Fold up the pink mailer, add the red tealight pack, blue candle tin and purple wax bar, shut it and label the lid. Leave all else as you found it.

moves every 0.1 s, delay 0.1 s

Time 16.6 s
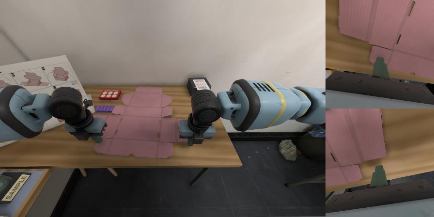C546 R525607304499600501600501496000e603543290 L430609307500600499600500496000e369545265 E499546

R472515492500503500500 L472514502500503500500
R485517496 L485517501e495502492
R496516499 L496517501e499503498
R501511500 L500511500e501503501
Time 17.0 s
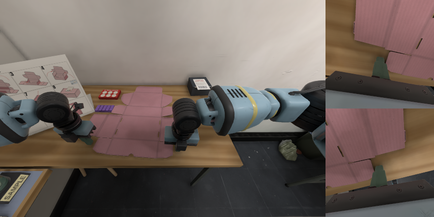C546 R515612301500600500600500493000e591545296 L420614307500600499600500492000e364545257 E499546

R500505500
L500503500
hold
hold
R495489505500500503500 L505489504500500498500
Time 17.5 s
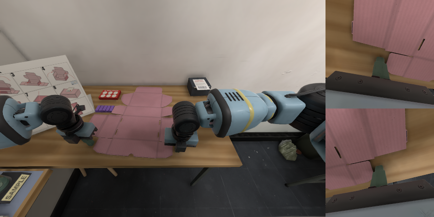C546 R515614302499600501600501493000e591547296 L420616308500600500600500492000e364547257 E499546

R489477513500500505500 L512478510500500495500
R478480526500500506500 L526480521500500493500
R468491536501500507500 L538490531499500493500
R463497542501500508500 L543496536499500492500
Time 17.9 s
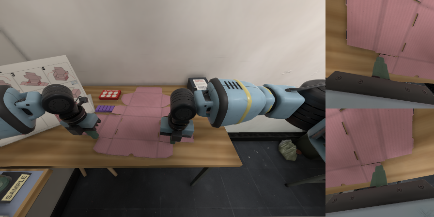C546 R508607310492600501599508493000e589545297 L428609314508600499599492492000e366545261 E499546

R463499541501500508500 L542499535499500493500e529502534
R469508532501500505500 L534508527500500495500e525502527
R478517522501500503500 L524518518501500497500e520509519
R488520511 L513520509e511512509
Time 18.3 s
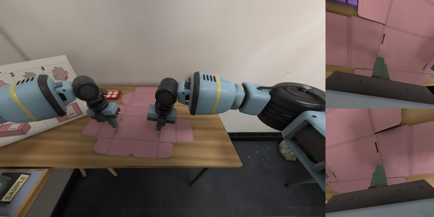C546 R494609325483599501598517493000e577548299 L444611327516599498598484492000e379546276 E499546

R496516504 L504516503e504507503
R500511500 L500510500
R502507500 L501507500
R508507502499499500500 L507507500499499500500
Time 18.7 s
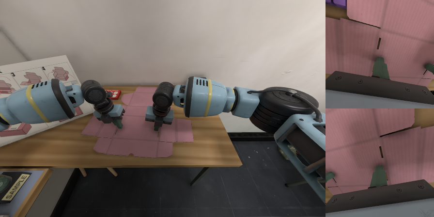C546 R492613328482598503598518493000e573552300 L447615330517599499598483492000e382549279 E499546

R517507503499498500500e514500498 L516507500499498500500
R525507505499498499500 L524507499499497499500
R529508506500497499500 L527508499499497499500
R529508506500497499500 L528508499499497499500
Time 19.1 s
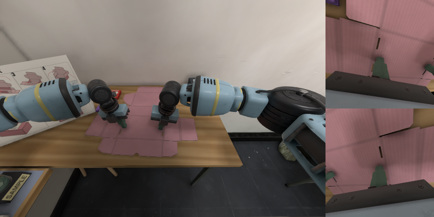C546 R498613329481598502598519496000e578551299 L453615330517599499598483496000e385549281 E499546

R529508506499497498500 L527508499499497499500
R527508505499497498500 L525508499500497499500
R525508504500498499500 L521508499500497499500
R517508503 L514508498e508501505
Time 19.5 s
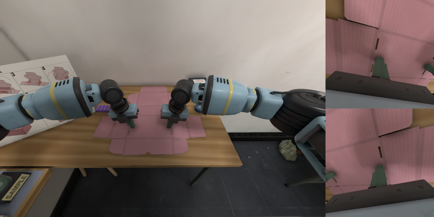C546 R508613331481598501598519500000e587552297 L463615330517599501599483500000e392550286 E499546

R510508502499499498500 L507508499
hold
hold
R505502501 L502502499
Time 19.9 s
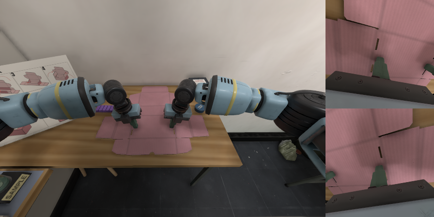C546 R511613331481598500598519501000e589552297 L466615330517598501598483501000e394550287 E499546

R505496501 L501496499
R503483503e500486501 L495484501499500501500
R504473508501499498500 L486473506500500502500
R518477524501499495500 L472477522500500504500
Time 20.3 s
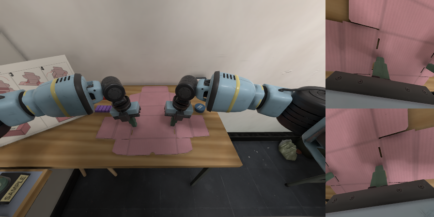C546 R511610331482598500598518501000e589549296 L465612329517599500599483501000e393548286 E499546

R535487540500500492500 L460487538500499507500
R542494547500500492500 L456494546500500508500
R541499545500500492500 L458499544500500508500e513494508
R533513535500500493500 L466513534500500507500
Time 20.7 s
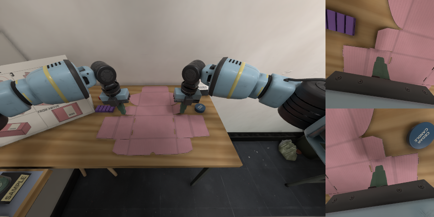C546 R526603349493600500600507502000e588545297 L447605346507600500600493502000e394544287 E499546

R522526523501500494500 L476526522500500506500
R511529512e492510502 L487530511500500504500
R503522504 L497522504
R500512500 L500512500
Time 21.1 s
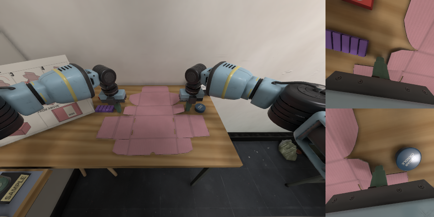C546 R535613358499600501600501502000e583548298 L439615354500600499600500502000e399547290 E499546

R500505500 L500505500
L500503500
hold
hold
R492501501499500506500 L508501500500500494500
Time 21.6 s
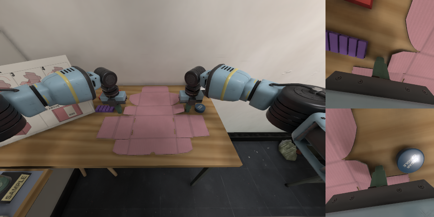C546 R535614358499600501600501502000e583549298 L439616355500600500600500502000e399549290 E499546

R485498501499500512500 L515499500500500487500
R484496500500500519500 L515496500500500480500
R490494500500500525500 L509492500501500476500
R493492499499500526500 L508490500501500475500e481511487
